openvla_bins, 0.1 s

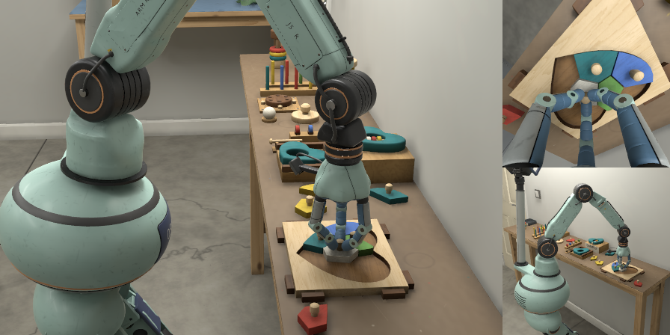R 148 123 1156, 1 92 40, 93 -16 34, 7, tips 0 -12 145, 9 5 144, -11 6 145. Base. Camera 613, -1 -92 -40

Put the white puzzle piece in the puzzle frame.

128 128 128 128 128 128 29 128 128 128 128 128 128 128 128 128 128 128 128
